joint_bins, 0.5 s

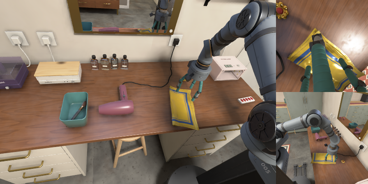R joints 26 78 62 85 -10 38 -5, 98 -484 42, 0 0 -100, -95 32 0, 100. Torso joints 813. Base. Camera 552 8 645, -20 -64 -74, -98 18 11

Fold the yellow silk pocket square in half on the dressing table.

129 127 133 126 129 125 129 200 128 128 128 128
